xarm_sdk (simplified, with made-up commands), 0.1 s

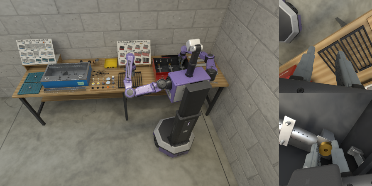R 621 -249 96, 0 0 -100, 89 45 0, 24. L 340 461 315, 0 0 -100, 82 58 0, 40. Base. Camera -873 691 1445, 63 -16 -76, -26 -97 0
right.set_servo_cartesian([620.6, -249.2, 95.7, 179.9, 0.2, 116.8])
right.set_gripper_position(222)
left.set_servo_cartesian([340.3, 460.9, 315.3, 179.9, 0.3, 125.1])
left.set_gripper_position(362)
base.move(0.0, 0.0, 0.0)

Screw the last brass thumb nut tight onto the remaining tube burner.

right.set_servo_cartesian([620.1, -250.1, 94.6, 179.8, 0.0, 83.3])
right.set_gripper_position(190)
left.set_servo_cartesian([340.7, 460.4, 315.4, 179.9, 0.2, 125.1])
